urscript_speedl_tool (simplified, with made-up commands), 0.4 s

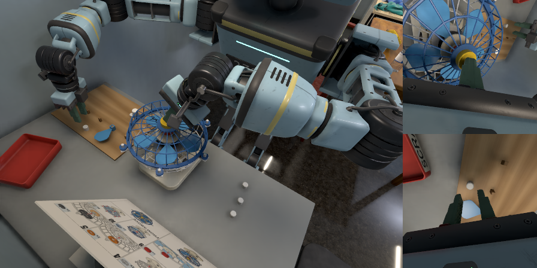R -367 561 545, -1 100 0, 14 0 99, 30. L -48 414 414, -43 86 29, -70 -52 49, 0. Base. Camera 644, 7 75 66, 100 -10 0

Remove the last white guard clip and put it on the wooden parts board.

right: speedl(in_tool([-0.044, -0.005, -0.232, 0.01, 0.00, 0.35]), a=5)
right: rq_move(186)
left: speedl(in_tool([0.000, 0.000, 0.000, 0.00, 0.00, 0.00]), a=5)
left: rq_move(255)
set_base([0.000, 0.000, 0.000])
